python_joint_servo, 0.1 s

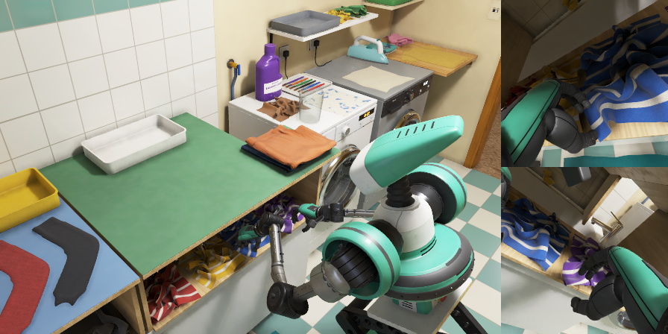R joints 31 37 -45 121 -11 -71 64, 539 -121 648, 29 1 -96, 95 -9 29, 38, tips 15 20 124, 23 73 126, 6 73 125, -10 41 66, -22 39 60. L joints 49 15 -45 87 -1 -80 62, 626 86 603, 2 -1 -100, -95 -32 -2, 38, tips 15 -21 124, 24 -73 125, 6 -73 125, -10 -40 66, -21 -39 59. Torso joints 107. Base. Camera -240 928 1791, 59 -58 -55, -70 -72 0
right.servo_j([0.548, 0.654, -0.790, 2.117, -0.185, -1.243, 1.116])
right.gripper.move(0.038)
right.move_thumb(0.015, 0.020, 0.124)
right.move_index(0.023, 0.073, 0.126)
right.move_middle(0.006, 0.073, 0.125)
right.move_ring(-0.010, 0.041, 0.066)
right.move_little(-0.022, 0.039, 0.060)
left.servo_j([0.863, 0.268, -0.782, 1.520, -0.014, -1.393, 1.078])
left.gripper.move(0.038)
left.move_thumb(0.015, -0.021, 0.124)
left.move_index(0.024, -0.073, 0.125)
left.move_middle(0.006, -0.073, 0.125)
left.move_ring(-0.010, -0.040, 0.066)
left.move_little(-0.021, -0.039, 0.059)
torso.move(0.107)
base.move(0.000, 0.000, 0.000)

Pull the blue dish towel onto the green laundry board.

right.move_middle(0.006, 0.074, 0.125)
right.move_little(-0.021, 0.039, 0.060)
left.servo_j([0.855, 0.262, -0.788, 1.493, -0.027, -1.364, 1.086])
left.gripper.move(0.037)
left.move_thumb(0.015, -0.020, 0.124)
left.move_ring(-0.010, -0.040, 0.065)
left.move_little(-0.021, -0.038, 0.060)
